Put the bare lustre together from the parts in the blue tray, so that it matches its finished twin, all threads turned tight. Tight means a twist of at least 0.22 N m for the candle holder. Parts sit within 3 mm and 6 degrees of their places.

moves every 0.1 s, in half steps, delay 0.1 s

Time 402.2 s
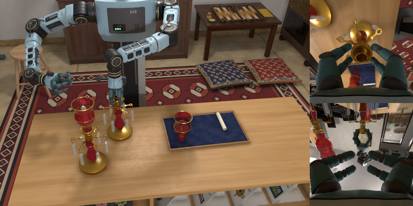C539 R398721552595501470530500595024t519480609i519520609m481520609r481480609e338689638 L455729536500600500492500600043t518530631i519471631m481470631r481529631e517669581

L502502504500348500500
L502502504500348498500
L502502504500348498500
L502500502500348498500
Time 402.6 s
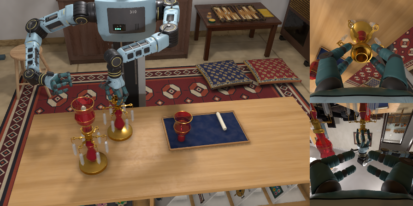C539 R398721552595501470530500595024t519480609i519520609m481520609r481480609e338689638 L455729536500600501421500561043t518530631i519471631m481470631r481529631e517669581

L502500502498348500500
L502500502498348500500
L502500502498348500500
L502502502500348498500
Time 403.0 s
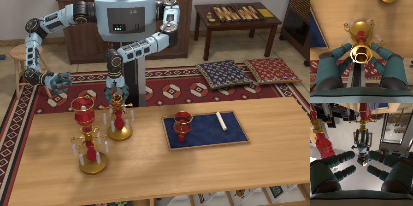C539 R398721552595501470530500595024t519480609i519520609m481520609r481480609e338689638 L455729536500600500402500482043t518530631i519471631m481470631r481529631e517669581

L502502502500348498500
L502502504500348498500
L502500504500348500500
L502500504500348500500
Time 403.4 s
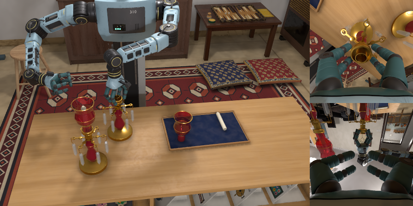C539 R398721552595501470530500595024t519480609i519520609m481520609r481480609e338689638 L455729536501600501447501415043t518530631i519471631m481470631r481529631e516670581

L502500502500348500500
L502502502500348498500
L502502502500348498500
L502502502500348498500
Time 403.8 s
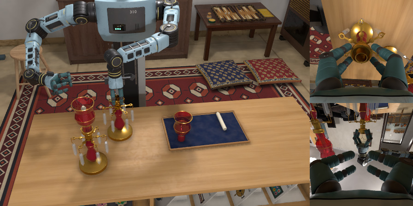C539 R398721552595501470530500595024t519480609i519520609m481520609r481480609e338689638 L455729536500600501528501404043t518530631i519471631m481470631r481529631e517670581

L502500502498348500500
L502500502498348500500
L502500502500358500500
L502502502500398500500
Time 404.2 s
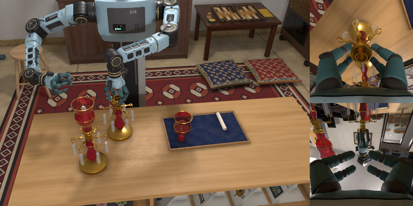C539 R398721552595501470530500595024t519480609i519520609m481520609r481480609e338689638 L455729536500600500590500456043t518530631i519471631m481470631r481529631e517670581

L502504502
L502504502500478500500
hold
hold
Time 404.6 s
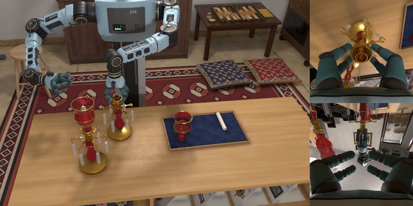C539 R398721552595501470530500595024t519480609i519520609m481520609r481480609e338689638 L455729536500600501599500489043t518530631i519471631m481470631r481529631e517670581

Lt500495500i500505500m500505500r500496500
hold
Lt500495500i500505500m500505500r500495500
Lt500499500i500501500m500505500r500496500
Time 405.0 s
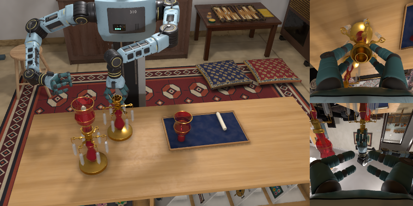C539 R398721552595501470530500595024t519480609i519520609m481520609r481480609e338689638 L455729536500600501599500489037t518526631i519473631m481474631r481526631e517670581

Lm500501500r500499501
Lt500488497i500517495m500516495r500485496
Lt500480493i500528489m500527489r500474490
Lt500480492i500529488m500529488r500472488
L502500502500510500500t500481493
L502498502500550500500t500482494
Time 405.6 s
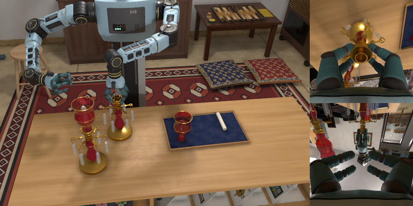C539 R398721552595501470530500595024t519480609i519520609m481520609r481480609e338689638 L455729536500600501599500489031t519523630i519476631m481477631r481523631e517670581

L502498502500596500500
L502498504500630500500m500527489
L502500504500644502500t499480492i500532486m500530486r500470486
L502500504500650502500t499478491i500535483m500534483r500467484
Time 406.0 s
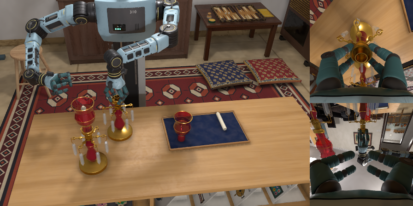C539 R398721552595501470530500595024t519480609i519520609m481520609r481480609e338689638 L455729536500600501582500443031t519523630i519476631m481477631r481523631e517670581

L504498502500652502500t499475489i500538480m500537480r500464481
L504498502500652500500
L504498502500652500500t499476490
L504498502500652500500i500539480
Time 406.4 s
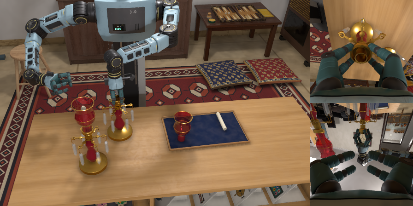C539 R398721552595501470530500595024t519480609i519520609m481520609r481480609e338689638 L454730536500600501513501401030t519522630i519476631m481477631r481522630e517670581

L504498502500652502500
L504498502498652502500
L504498502498652502500
L504498502498652502500
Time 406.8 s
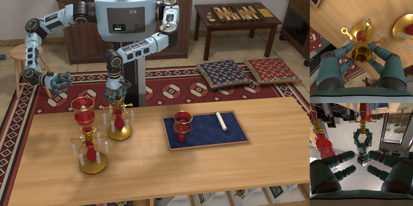C539 R398721552595501470530500595024t519480609i519520609m481520609r481480609e338689638 L454730536500600501435501424030t519522630i519476631m481478631r481522630e516670581

L504498500500652500500
L504498500500652500500
L504498500500652502500
L504498500500652502500
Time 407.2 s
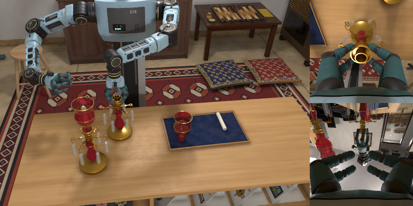C539 R398721552595501470530500595024t519480609i519520609m481520609r481480609e338689638 L455730536501600501400501497030t519522630i519476631m481478631r481522630e516670581

L504498500500652502500
L502498500500652502500
L502498500500652502500
L502498500500652502500
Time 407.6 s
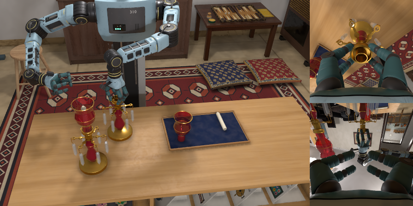C539 R398721552595501470530500595024t519480609i519520609m481520609r481480609e338689638 L455730536501600500431500572030t520522630i519476631m481478631r481522630e517669581

L502498500500652502500
L500498500500652500500
L500498500500652500500
L500498500500652500500i501538480m501536481r501464481
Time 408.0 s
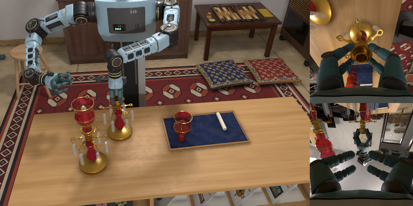C539 R398721552595501470530500595024t519480609i519520609m481520609r481480609e338689638 L455730536500600500507500600030t520523630i519476631m481478630r481522630e517669581

L500496502502642500500i501538480m501536481r501464481
L500496502502602500500i501538480m501536481r501464481
Li501538480m501536481r501464481
Li501538480m501536481r501464481
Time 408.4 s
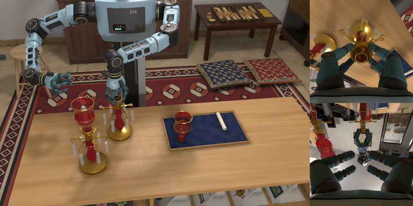C539 R398721552595501470530500595024t519480609i519520609m481520609r481480609e338689638 L455730536500600501570499571030t520523630i519476631m481478631r481522630e517669581

Li501538480m502536481r502464481
L500496502500502500500i502538480m502536481r502464481
Li502538480m502536481r502464481
Li502538480m502536481r502464481
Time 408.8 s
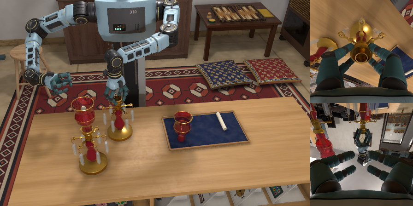C539 R398721552595501470530500595024t519480609i519520609m481520609r481480609e338689638 L455730536500600501574499567030t520523630i519476631m481478631r481522630e517669581

Lt499477491i502537481m502534482r502465482
Lt499489497i501519494m501518494r501482494
Lt500501500i500499500m500499500r500501500
Lt500502500i500498500m500498500r500502500
L502498504t500503500i500496500m500496500r500503500
Lt500503500i500496500m500497500
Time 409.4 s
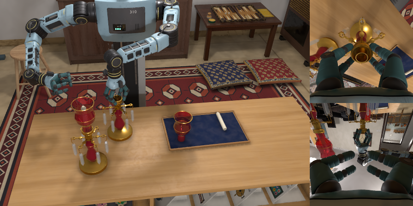C539 R398721552595501470530500595024t519480609i519520609m481520609r481480609e338689638 L455729536500600501574499567036t520526631i519474631m481476631r481526631e516669581

Li500497500
Lt500501500i500499500m500499500
hold
L502502502500470500500
L502502502500426500500
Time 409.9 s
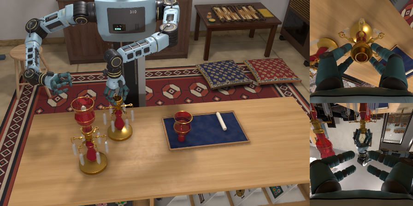C539 R398721552595501470530500595024t519480609i519520609m481520609r481480609e338689638 L455729536500600501574499568041t520528631i519471631m481473631r481527631e517669581

L502502502498384500500t499501500m500498500r500502500
L502500502498362500500i500499500m500497500
L502500502498352500500
L502500502500348500500
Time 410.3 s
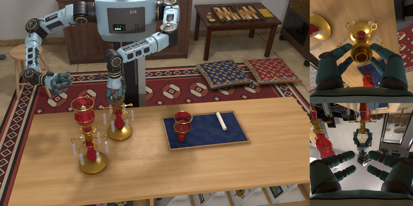C539 R398721552595501470530500595024t519480609i519520609m481520609r481480609e338689638 L455729536500600500523500597042t519529631i519471631m481472631r481528631e517669581

L502500502500348500500t500501500r500501500
L502502502500348498500
L502502504500348498500
L502502504498348498500
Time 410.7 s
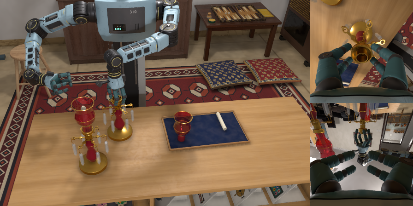C539 R398721552595501470530500595024t519480609i519520609m481520609r481480609e338689638 L455729536500600501443500582043t519530631i519470631m481471631r481529631e516669581

L502500504498348498500
L502500502498348500500
L502500502500348500500
L502500502500348500500
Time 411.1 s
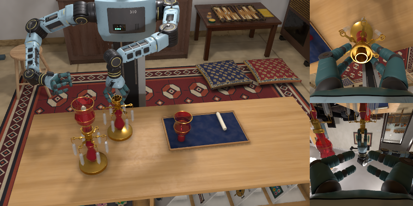C539 R398721552595501470530500595024t519480609i519520609m481520609r481480609e338689638 L455729536501600501401501513043t519530631i519470631m481470631r481529631e516669581

L502502502500348498500
L502502502500348498500
L502502502500348498500
L502500504498348498500
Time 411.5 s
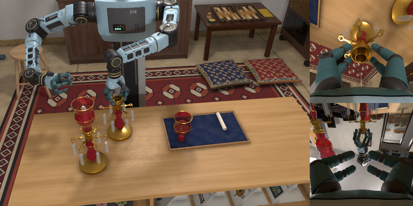C539 R398721552595501470530500595024t519480609i519520609m481520609r481480609e338689638 L455729536500600501424501435043t519530631i519470631m481470631r481529631e516669581

L502500504498348498500
L502500502498348498500
L502502502500348500500
L502502502500348500500
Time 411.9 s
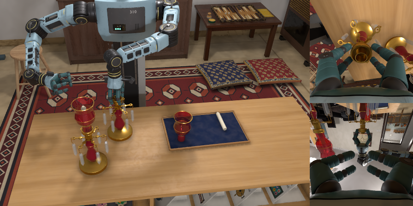C539 R398721552595501470530500595024t519480609i519520609m481520609r481480609e338689638 L455729536501600501497501400043t519530631i519470631m481470631r481529631e516669581

L502502502500348500500
L502500502500348500500
L502500502500348498500e498502502
L502500502500348498500
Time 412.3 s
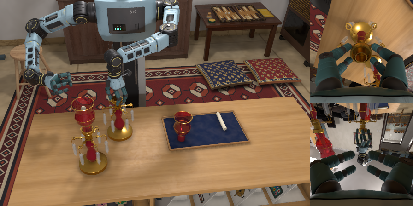C539 R398721552595501470530500595024t519480609i519520609m481520609r481480609e338689638 L455729536500600501572501431043t519530631i519470631m481470631r481529631e516669581

L502502502500378500500
L502502502500422500500
hold
hold
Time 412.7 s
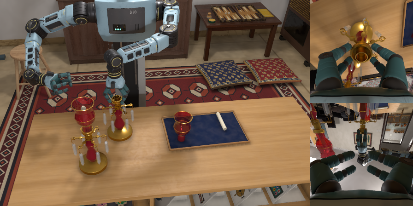C539 R398721552595501470530500595024t519480609i519520609m481520609r481480609e338690638 L455729536500600501599500486043t519530631i519470631m481470631r481529631e516670581

hold
Lt500499500i500501500m500501500r500499500
Lt500496500i500505500m500505500r500495500
hold
Lt500496500m500505500r500495500
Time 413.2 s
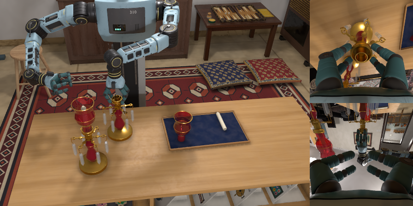C539 R398721552595501470530500595024t519480609i519520609m481520609r481480609e338690638 L455729536500600501599500489041t519529631i519471631m481472631r481528631e516670581

L504502502t500501500i500499500m500505500r500495500
Lt499500500i500501500m500501500r500499500
Lt500490497i500517495m500516495r500484495
Lt500481494i500529490m500527489r500473489
Lt500481494i500529489m500528488r500472488
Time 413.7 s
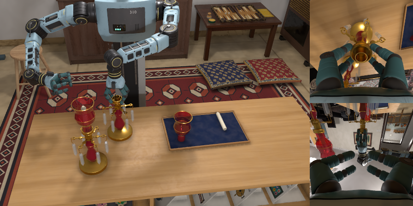C539 R398721552595501470530500595024t519480609i519520609m481520609r481480609e338690638 L455729536500600501599500489036t519526630i519474631m481476631r481524631e517670581

L502500504500528500500t499483495m500526489r500474489
L502500504500574500500t499484495i500528489
L502500504500616500500
L502500504500640502500t499481494i500532486m500530487r500471487
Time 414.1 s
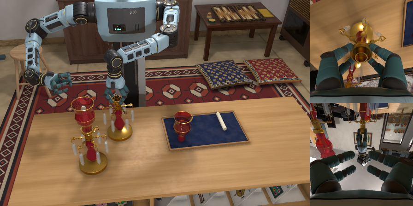C539 R398721552595501470530500595024t519480609i519520609m481520609r481480609e338690638 L455730535500600501597500476033t519524630i519475631m481478630r481522630e517670581

L504500504500648502500t499479492i500535483m500533484r500468484
L504500504500650502500t499477490i500538480m500536481r500464481
L504500502500652502500
L504500502500652502500t499477491
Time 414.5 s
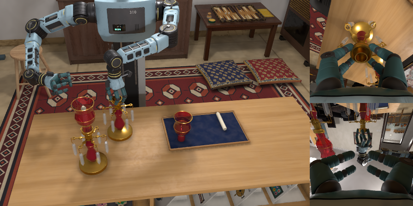C539 R398721552595501470530500595024t519480609i519520609m481520609r481480609e338690638 L454730536500600501552501415032t519523630i519475630m481478630r481522630e516670581

L504500502500652502500i500538481
L504500502498652502500
L506500502498652502500
L506500500498652502500
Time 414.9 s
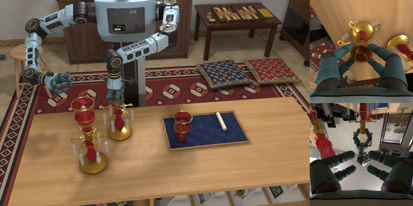C539 R398721553595501470530500595024t519480609i519520609m481520609r481480609e338690638 L454730536500600502472502404032t519523629i519475631m481478630r481521630e516670581

L506500500500652500500
L504500500500652500500
L504500500500652502500
L504500498500652502500
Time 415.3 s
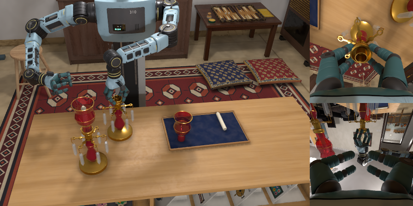C539 R398721553595501470530500595024t519480609i519520609m481520609r481480609e338690638 L454730536501600501410501456032t519523629i519475631m481478630r481521630e516670581

L504500498500652502500
L504498498500652502500
L502498498500652502500
L502498498500652502500
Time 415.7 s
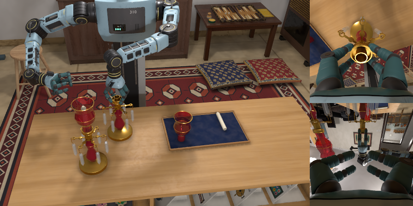C539 R398721553595501470530500595024t519480609i519520609m481520609r481480609e338690638 L455730536501600501407501537032t519523629i519475630m481478630r481521630e516670581

L502498498500652502500
L502498498500652502500
L500498500500652502500
L500498500500652500500
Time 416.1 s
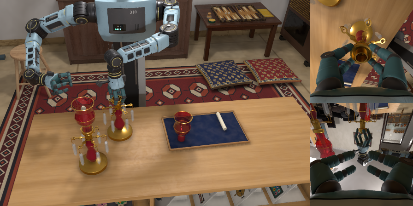C539 R398721552595501470530500595024t519480609i519520609m481520609r481480609e338690638 L455730536500600500466500594032t519523630i519475630m481478630r481521630e517670581

L500498500500652500500
L500498500500652500500
L500498502502624500500
L500498502502578500500
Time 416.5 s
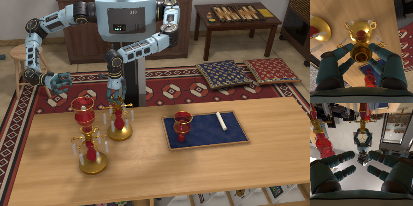C539 R398721552595501470530500595024t519480609i519520609m481520609r481480609e338690638 L455730536500600500546500589032t519523630i519475630m481478630r481521630e517670581

hold
L500498502500512500500
hold
hold
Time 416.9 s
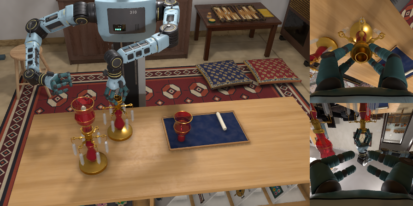C539 R398721552595501470530500595024t519480609i519520609m481520609r481480609e338690638 L455730536500600501573499568032t519523630i519475630m481479630r481521630e517670581

hold
Lt499484495i501528488m501526489r501474489
Lt500495499i500509498m500508498r500492498
Lt500501500i500499500m500499500r500501500
Lt500503500i500497500m500497500r500503500
Lt500503500i500496500m500497500r500503500
hold
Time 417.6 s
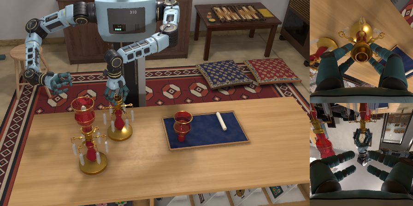C539 R398721552595501470530500595024t519480609i519520609m481520609r481480609e338690638 L455730535500600501574499568037t520526630i519473631m481476631r481525631e516670581

Li500499500m500498500
Lm500499500r500500499
L502502502500490500500t500499500r500499499
L502502502500450500500
L502502504500404500500
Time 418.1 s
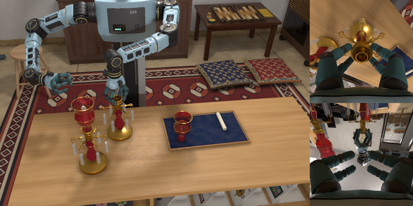C539 R398721552595501470530500595024t519480609i519520609m481520609r481480609e338690638 L455729536500600501573499568041t520528630i519471631m481474631r481527630e516669581

L502500504498370500500
L502500504498356500500
L502500502498350500500r500499500
L502502502500348500500
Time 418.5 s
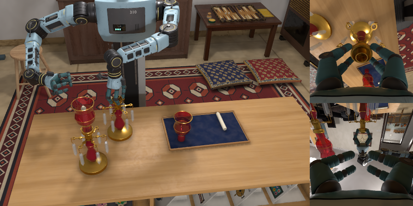C539 R398721552595501470530500595024t519480609i519520609m481520609r481480609e338690638 L455729536500600500523500597040t520527630i519471631m481474631r481526630e517669581

L502502502500348500500
L502502502500348498500
L502500502500348498500r500498500
L502500502500348498500
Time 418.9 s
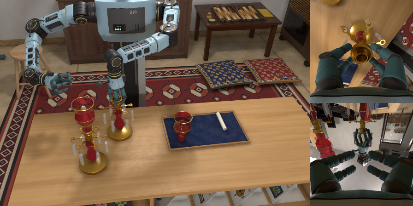C539 R398721552595501470530500595024t519480609i519520609m481520609r481480609e338690638 L455730536500600501443500582040t520527630i519471631m481474631r481526630e516670581

L502500502498348500500
L502502502498348498500
L502502502498348498500
L502502502500348498500
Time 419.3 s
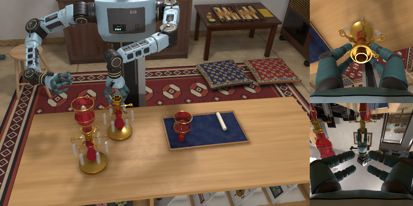C539 R398721552595501470530500595024t519480609i519520609m481520609r481480609e338690638 L455729536500600501401500513040t520527630i519471631m481473631r481526630e516670581

L502500502500348500500
L502500502500348500500
L504500502498348500500
L504502502500348498500m500502500
